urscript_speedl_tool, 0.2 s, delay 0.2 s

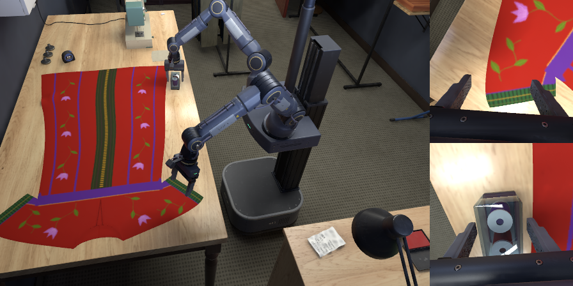R -191 1136 1651, 0 100 -1, -100 0 -3, 74. L -93 1036 792, -21 96 -17, -63 0 78, 88. Base. Camera 1980, 3 71 70, 100 -4 0

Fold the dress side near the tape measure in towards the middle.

speedl(in_tool([-0.002, 0.000, -0.115, -0.02, 0.01, 0.02]), a=5) # right
rq_move(83) # right
speedl(in_tool([0.000, 0.000, 0.000, 0.00, 0.00, 0.00]), a=5) # left
rq_move(51) # left
set_base([0.000, 0.000, 0.00])
